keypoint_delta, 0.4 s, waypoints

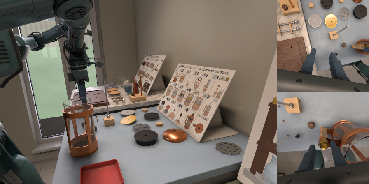R -238 187 700, 1 100 0, 44 0 -90, 34. L -269 64 922, 38 92 -7, -15 -1 -99, 32. Base. Camera 367, -1 24 97, 100 6 0

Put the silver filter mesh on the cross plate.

R504434464521500502515500509 L563548494504509495426515561 B500500500
